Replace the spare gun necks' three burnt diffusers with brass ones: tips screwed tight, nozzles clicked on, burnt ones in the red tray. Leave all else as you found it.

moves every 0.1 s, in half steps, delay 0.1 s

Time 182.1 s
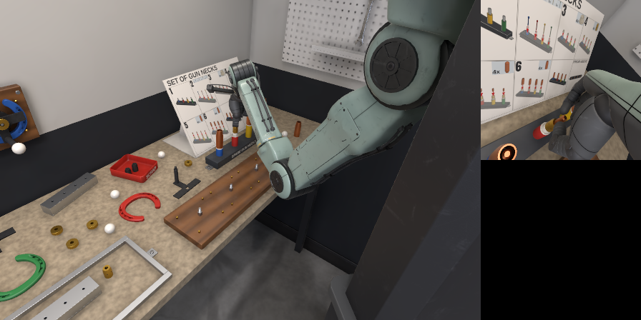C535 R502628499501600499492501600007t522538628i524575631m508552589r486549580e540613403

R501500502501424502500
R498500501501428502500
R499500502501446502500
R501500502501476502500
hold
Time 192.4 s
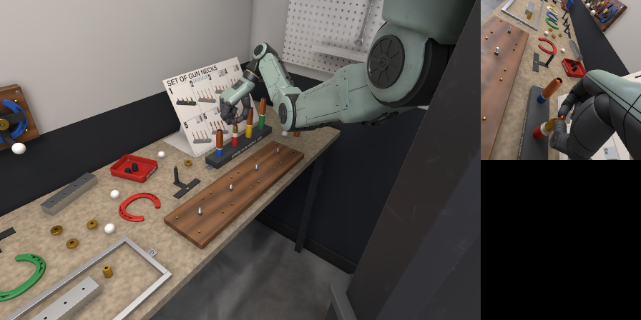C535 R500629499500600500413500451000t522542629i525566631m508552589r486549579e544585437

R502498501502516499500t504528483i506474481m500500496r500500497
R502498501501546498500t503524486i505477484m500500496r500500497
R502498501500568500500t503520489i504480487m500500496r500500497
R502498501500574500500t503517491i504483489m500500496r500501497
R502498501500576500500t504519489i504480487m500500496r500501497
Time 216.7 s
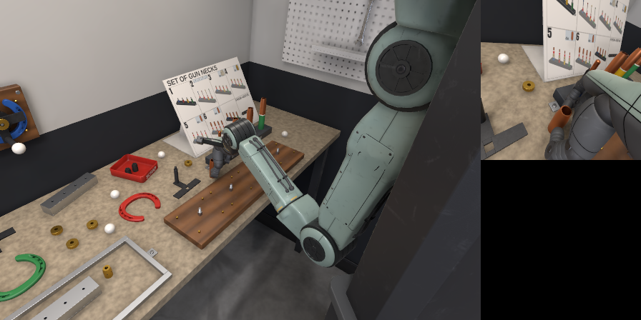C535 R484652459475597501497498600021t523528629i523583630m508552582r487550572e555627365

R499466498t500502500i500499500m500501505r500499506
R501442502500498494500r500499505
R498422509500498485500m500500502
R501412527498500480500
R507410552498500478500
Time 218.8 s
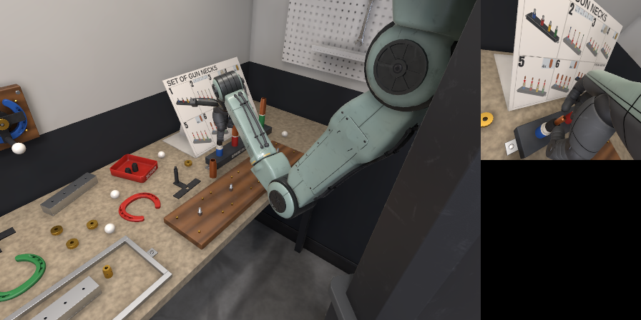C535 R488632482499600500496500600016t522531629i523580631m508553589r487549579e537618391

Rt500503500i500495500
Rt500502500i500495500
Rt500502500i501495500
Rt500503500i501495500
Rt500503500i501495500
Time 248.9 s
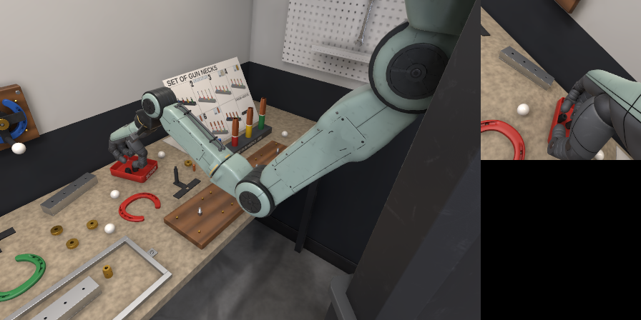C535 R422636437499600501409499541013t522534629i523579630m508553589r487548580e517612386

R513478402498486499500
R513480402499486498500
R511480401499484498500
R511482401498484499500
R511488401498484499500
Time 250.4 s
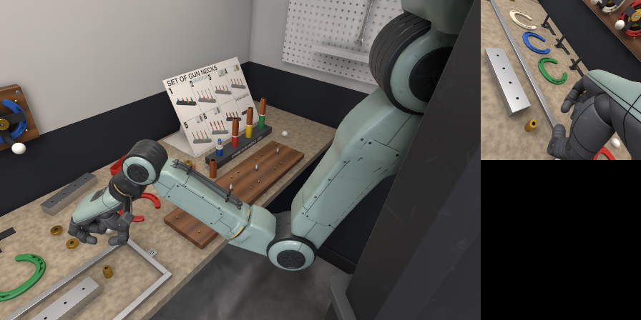C535 R428642366501600500400501506013t522534629i523579630m508553589r487548580e533623360

R501532468500494500500
hold
R499502498
hold
hold
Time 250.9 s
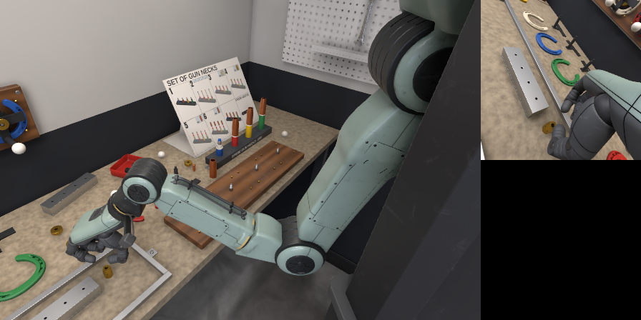C535 R429647360501600500400501502013t522534629i523579630m508553589r487548580e537624358

R501514502
R501530504
R501538502
R502538501
R502532499
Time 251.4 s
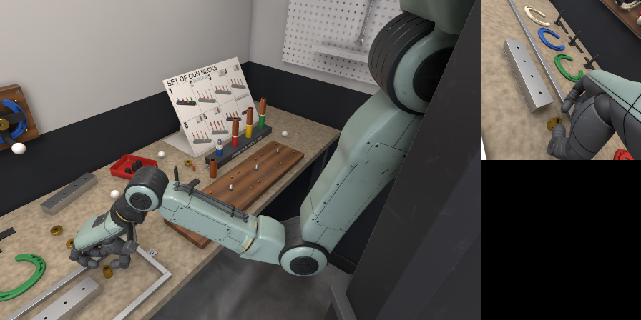C535 R429654361501600500400501502013t522534629i523579630m508553589r487548580e540625358

R500522500
hold
hold
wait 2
R500500500t500503500i500497500
Rt500505500i500495500
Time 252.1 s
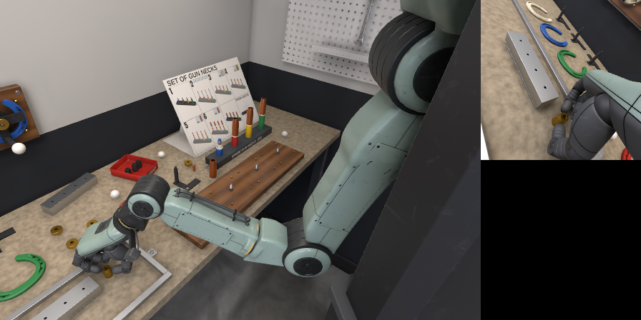C535 R429657361501600500400501502012t522534629i523579630m508553589r487548580e541625358

hold
R500500500i500495500
Ri500495500
Rt500496500i500499500
Rt500499499i500499499m500500499r500500499
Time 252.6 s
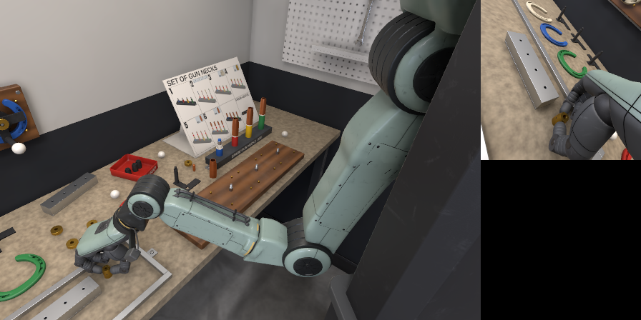C535 R429657361500600500400500502006t522538629i524573631m508553589r487548580e541625358

Rt501503498i501497498m500500496r500500497
Rt501506497i501494497r500500496
Rt501505498m500500496
R500472508500494500500i501495498m500500496r500500497
R496424522500484500500t500505499m500500496r500500497
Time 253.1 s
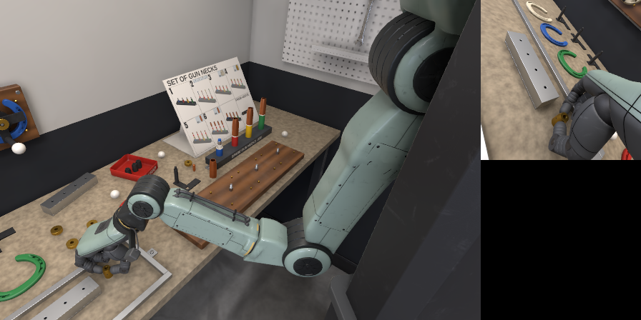C535 R429655361501600500400501501005t523538628i524571630m508553584r487548575e540625358

R490414522500484500500m500500496r500500497
R485446504500498500500i500495498m500500496r500501497
R493466521500516500500i501494498r500501497
R514456571500534500500m500500497r500501497
R524444603500536500500
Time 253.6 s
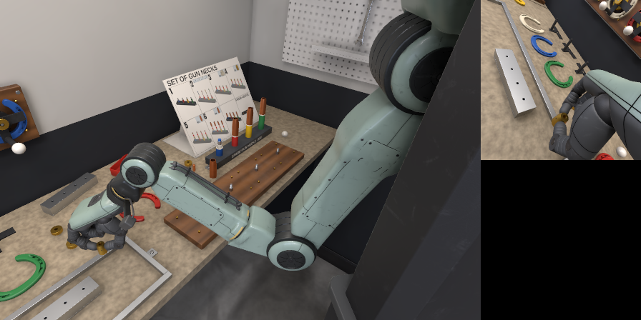C535 R428639370500600500400500507005t522538628i524571630m508553578r487549571e533623361

R520446605500526500500t501506498m500501498r500501497
R520462592500520500500
R530480583500518500500
R542492580501518498500m500501499r500501499
R549496584501520498500
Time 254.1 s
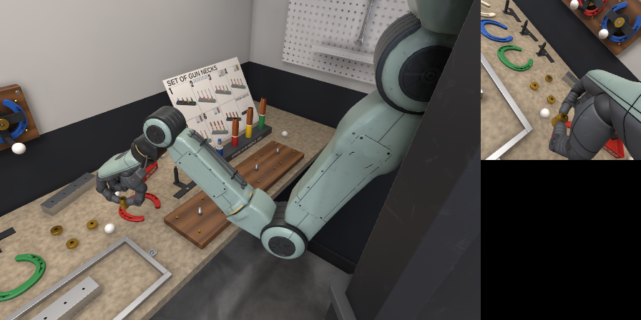C535 R434630394500600499404500526005t522538628i525571630m508554577r487550568e531622366

R550498587502522499500
R548498588502522499500
R548498588502520499500
R550498587502520499500
R553500589500520500500
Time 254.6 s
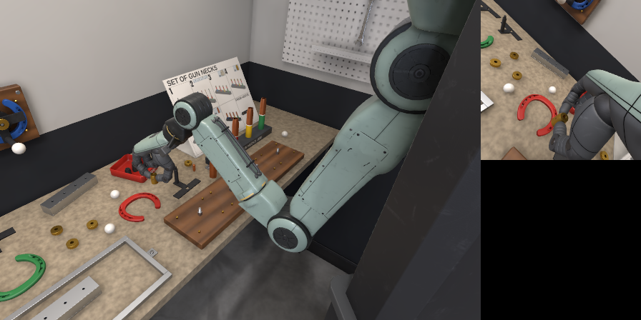C535 R448630418500600500411500545005t522538628i525571630m508555576r487551567e536623372

R553500591500520500500
R553498589501520498500
R553498589501520498500
R553500589502520499500
R555500588502520499500
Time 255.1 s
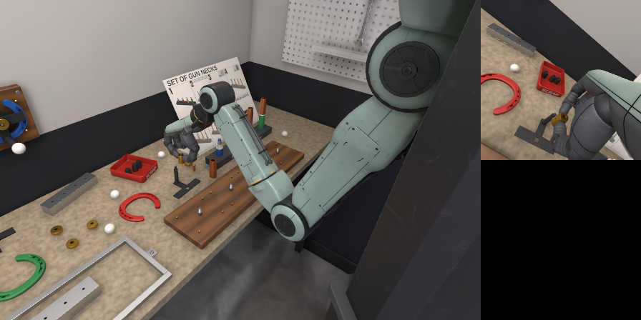C535 R464630445500600499422500563005t522538628i525571630m508555576r487551567e540622380

R557500588502520499500
R557500588502520499500
R556500586502518499500
R556502584502518499500
R551504577501518498500
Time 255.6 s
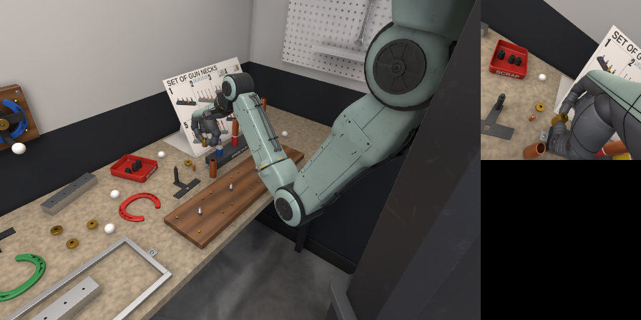C535 R478630467499600499433500574005t522538628i525571630m508555576r487551567e541620387

R542502565501514498500
R531502549502510499500
R522504533502508499500
R514504519
R506502507500502500500
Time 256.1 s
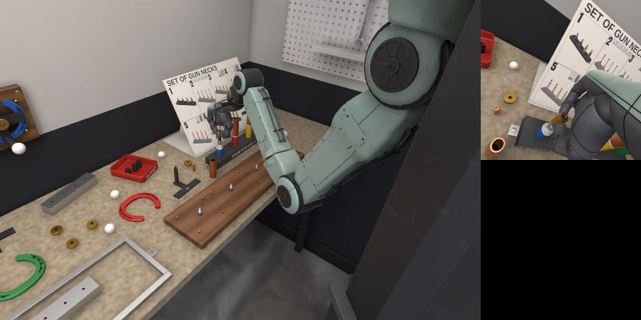C535 R488631482500600500442500581005t522538628i525571630m508555576r487551567e543618395

hold
hold
R500500500502500499500
R500500500
hold
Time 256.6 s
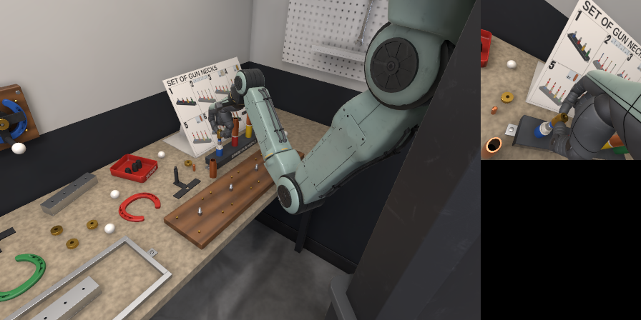C535 R488631482500600500442500582005t522538628i525571630m508555576r487551567e543618395

R500502500502500501500
R500508500506500505500
R500518500508500506500
R500530500
R499532498
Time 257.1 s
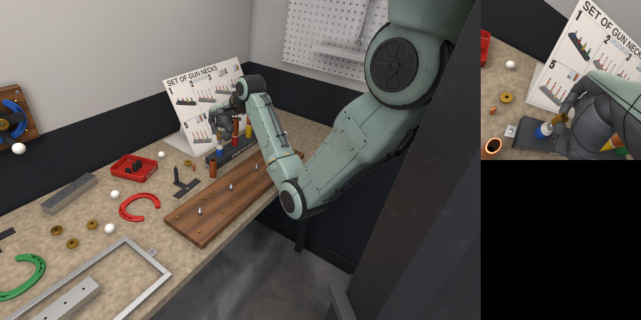C535 R488634482497600504442495582005t522538628i525571630m508555576r487551567e545619392

R500522500
R500512500
hold
hold
Rt501504499i500496498
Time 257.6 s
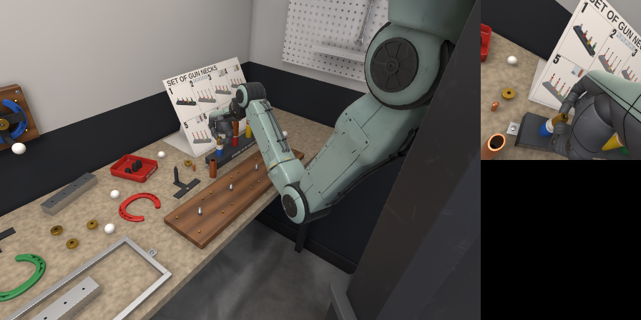C535 R488638482497600504442495582005t522538628i525571630m508555576r487551567e546620389

Rt500501500i500498500
Rt500499500i500501500
hold
Rt500499500
Rt500499500i500501500
Rt500496500i500503500
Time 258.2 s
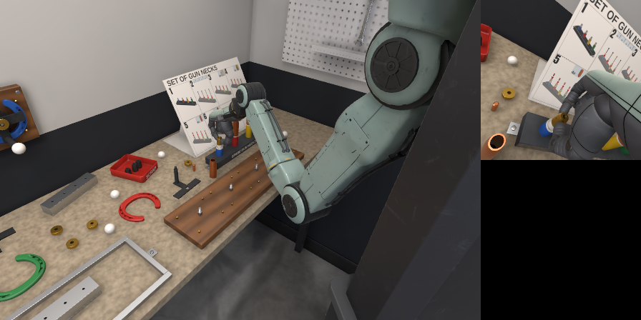C535 R488638482497600504442495582008t522537628i524573631m508555576r487551567e546620389

Rt500494501i499507499m500499504r500499504
Rt500496500m500498508r500497507
R500500500t500499500i499504500m500498509r500498509
R500498500t500502500m500499508r500499507
R501482502500498500500m500500506r500500505
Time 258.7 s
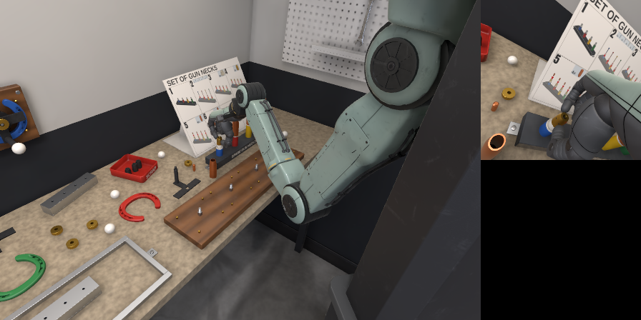C535 R488639482497600504442495582015t522532628i523580630m508552584r487549575e546621389

R500464500500496500500i500499500r500500503
R489450491498494499500
R475446478498492499500m500500501r500500501
R456456463498490499500
R440474451498488499500
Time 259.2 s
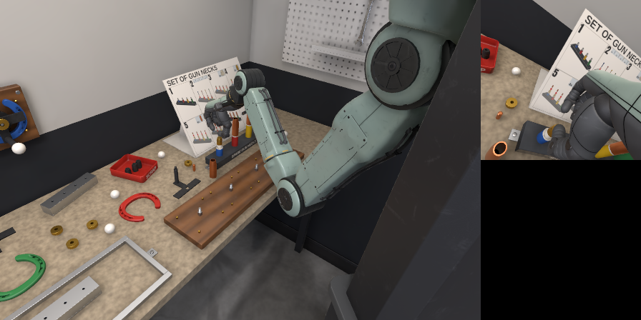C535 R484628479498600503438496578013t522534629i523579630m508552589r487549579e543619393

R434498446498488499500
R437522448498488499500
R451550460498490499500
R466566477498492499500
R482568489498494501500
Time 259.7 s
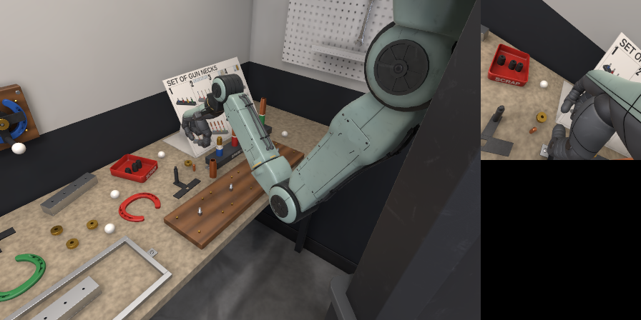C535 R468635466500600501430499571013t522534629i523579630m508552589r487549579e538619388

R490560495498496501500
R497546497
R499532496
R499516498500500500500
R500504500
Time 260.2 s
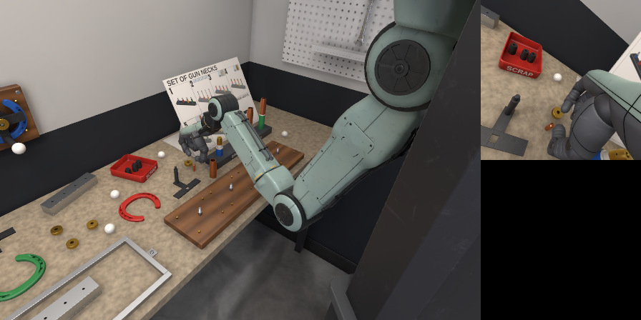C535 R466646464500600500428500570013t522534629i523579630m508552589r487549579e541621384

hold
hold
R501514502t500503500i500497500
R501530504t500504500i500495500
R503538503t500504500
R502538501t500500499i500499500
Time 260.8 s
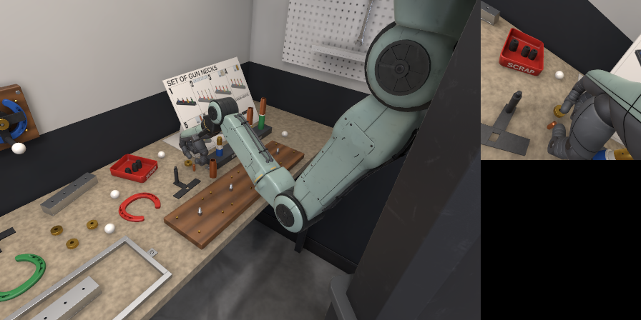C535 R466649465500600500428500570009t522536629i523577630m508552589r487549579e541621384

R500530500t500502499i500498499m500500498r500500498
R499520498t500499500i500499500m500500501r500500501
R499510498m500500501r500500501
Rt500501499i500497499m500500499r500500499
Rt500499500i500500501m500501500r500500501
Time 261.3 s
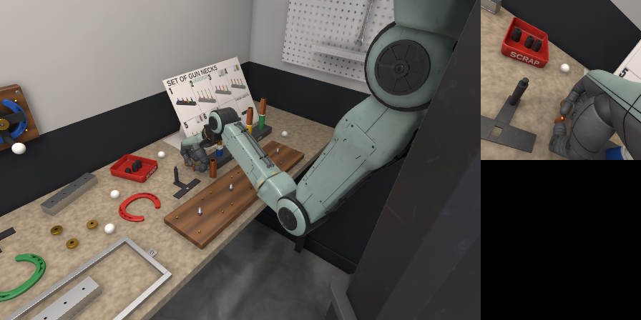C535 R467656465500600500428500570006t522538628i524573630m508552588r487549579e542622382

Rt500502499i500498499r500500499
Rt500501501i500499501m500500501r500500501
Rt500504501i500495500m500500501
Rt500504501
Rt500504500i501495500
Rt500504500i501495500
Rt500499499i500499499
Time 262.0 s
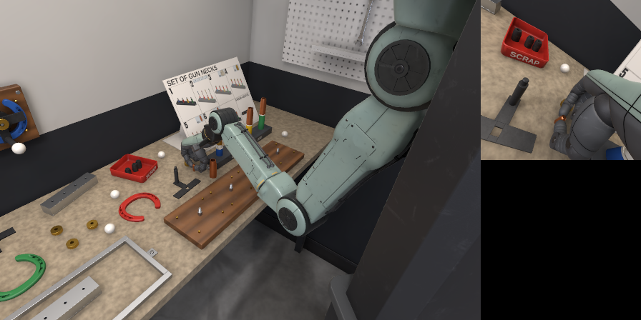C535 R467656465500600500428500570000t522542629i525568631m508553590r487549580e542622382

Rt500502498i500498498m500500499r500500499
Rt501505497i501495497m500499496r500500496
R501492498500496500500t501507497i501494497
R507448479500484500500m500500496r500500496
R510406464500474500500t501507498i501494497m500500496r500500497
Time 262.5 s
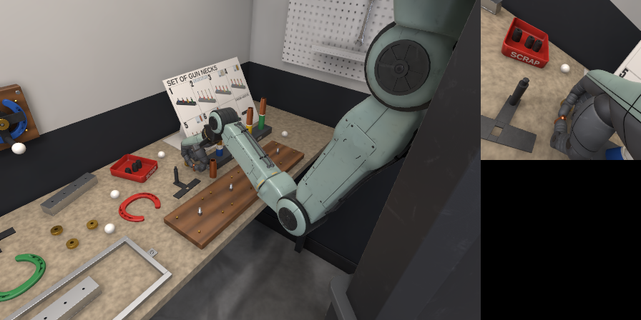C535 R467655464500600500426500568000t522542628i525567630m508552586r487549576e543622382

R513406465500476500500m500500496r500500497
R516434477499484498500i501493497m500500496r500501497
R523480493498500499500m500500496r500501497
R524514510498508501500
R511526524498496501500m500500496r500501497
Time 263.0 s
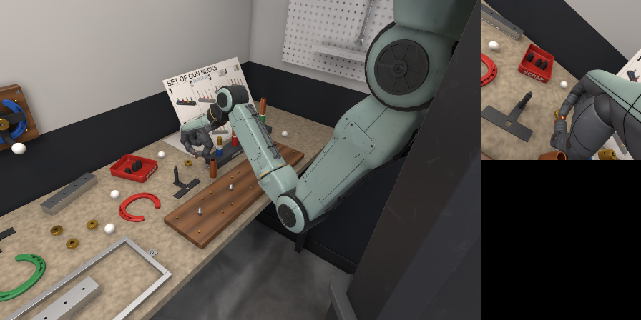C535 R471639458500600500419500558000t522543628i525566631m508552580r487550571e544622383

R497522534500480500500
R502508529499466498500
R511492516499458498500m500502499r500501498
R514470511500456500500
R514454511501454502500
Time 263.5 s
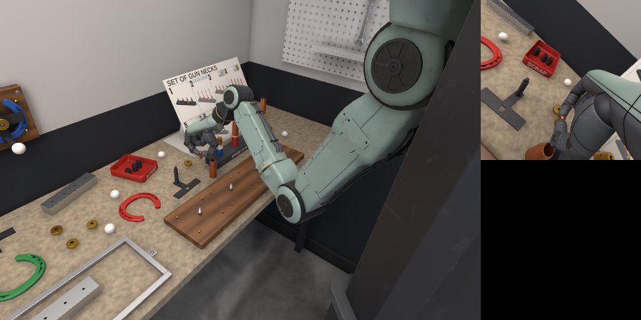C535 R473641464501600500408501539000t522543628i525566631m508553576r487551568e542619390

R516452520500450500500
R522460531498450499500
R529468542498450501500
R534474546498452501500
R536484544500460500500
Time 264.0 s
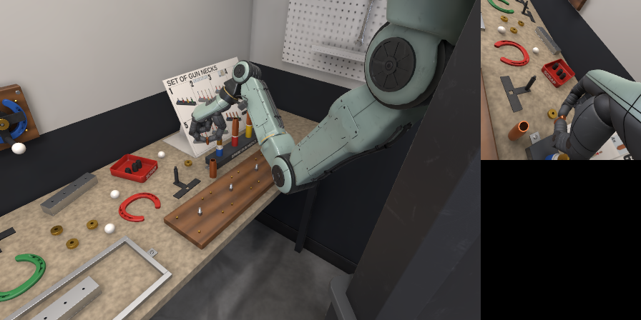C535 R478630471500600500400500492000t522543628i525566631m508554576r487551567e540610408

R533494541500468500500
R527500534499476498500
R520500525499484498500
R512500513
hold
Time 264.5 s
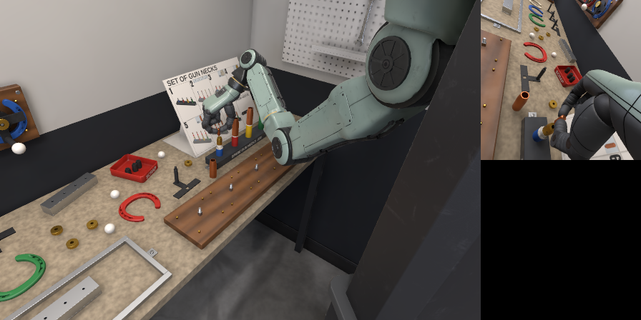C535 R486629481500600499407500464000t522543628i525566631m508554576r487551567e540600421

hold
hold
R498508501498492507500
R498512501495486512500
R498510501496490507500
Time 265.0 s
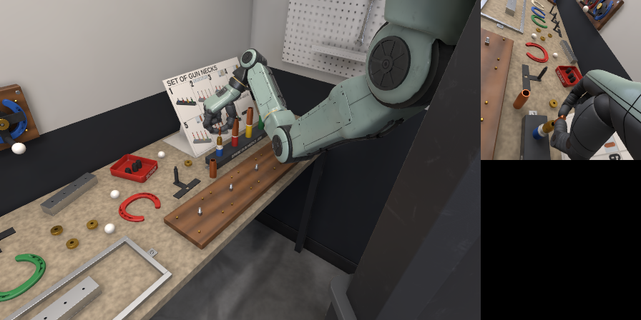C535 R486630482497600498408496460000t522543628i525566631m508554576r487551567e540599423

R500508500499496502500
R500506500
R500506500500502500500
R500504500500516500500
R500504500500532500500
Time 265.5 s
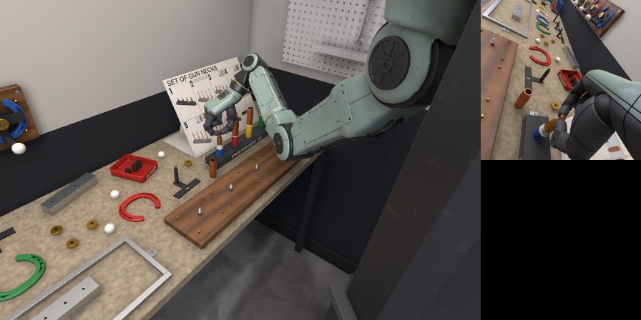C535 R486631482495600497410494458000t522543628i525566630m508554576r487551567e541599423

R501504502500554500500
R502504501500572500500
R502504501500578500500
R502504501500578500500
R502504499500580500500
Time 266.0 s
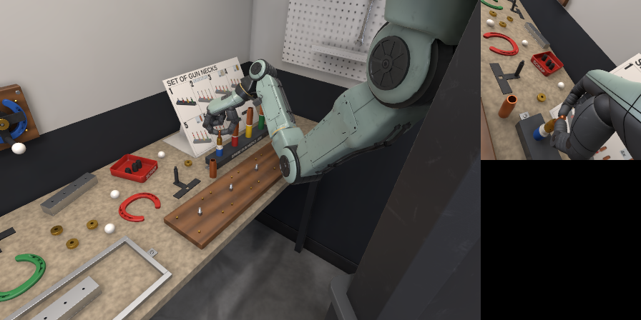C535 R487631482494600500402494516000t522543628i525566630m508554576r487551567e546613406

R502504499500580500500
R502504499500580500500
R502502499500580500500
R502500499502578499500
R501498498502572499500
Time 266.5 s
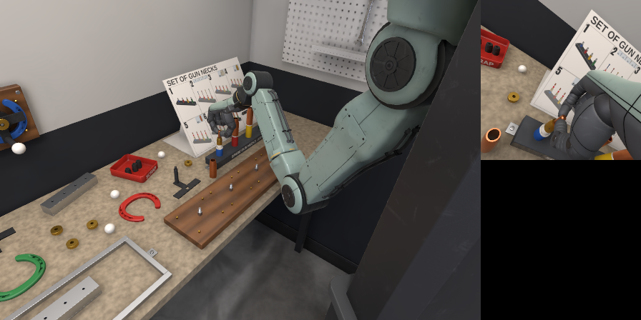C535 R488631482495600503434494575000t522543628i525566630m508554576r487551567e545619394

R501498498502546499500
R500498500502518499500
hold
hold
R501500502t501505498i501495497
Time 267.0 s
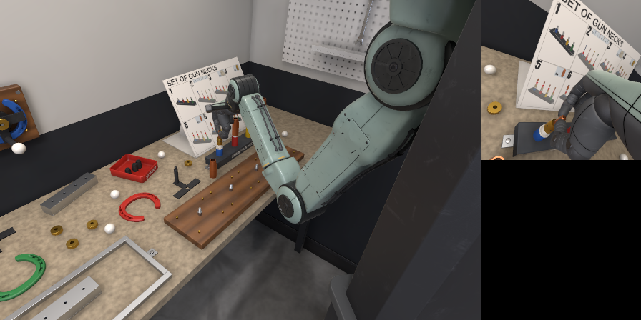C535 R488631482497600506464493593000t522543629i525566631m508554576r487551567e543620389

R501502502498496499500t500502499i500498499
R499500502493476496500t500499500i500501500
R499502502490460493500
R505510511493466496500t500499500i500501500
R512514521498480499500t500499500i500501500
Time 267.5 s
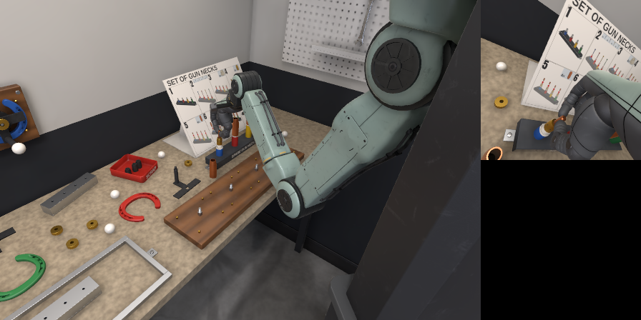C535 R488631482499600501449499586001t522541629i525567631m508554576r487551567e543618393

R510510528500488500500t500498500i500503500
R502504529500490500500t500496500i499507500m500499503r500499503
R490500530500490500500t500497500m500498508r500499506
R479500529500490500500t500499500m500498509r500499506
R472500525500490500500m500499508r500499507
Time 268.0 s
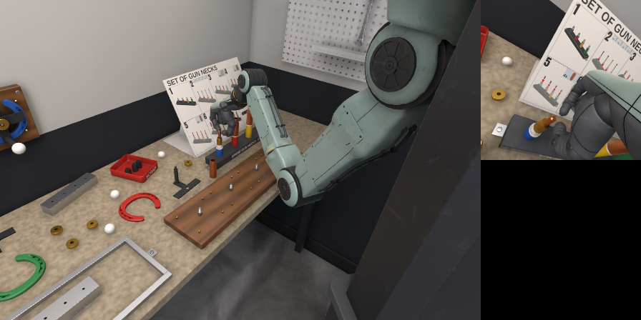C535 R488633490500600500436500577007t522537629i524574631m508552581r487550571e542615401

R468500513500490500500m500500506r500499506
R470498496501490502500r500499505
R475500480501490502500r500499503
R489500478502490499500
R502500479500490500500t503500500
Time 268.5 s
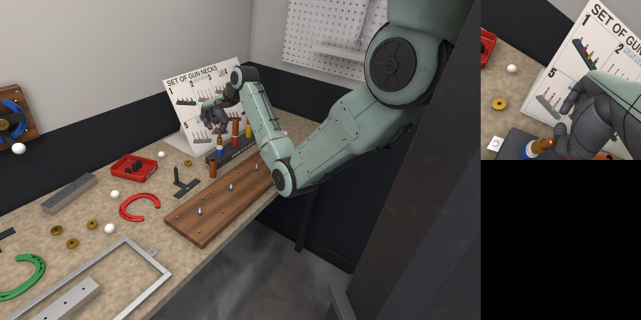C535 R481633491500600500429500570006t519539628i524575631m508552589r487549579e540613403

R508500477500490500500t505499500
R510500476500490500500
R513500480500490500500t506498501
R513500480500492500500
R514500483500492500500t507496502
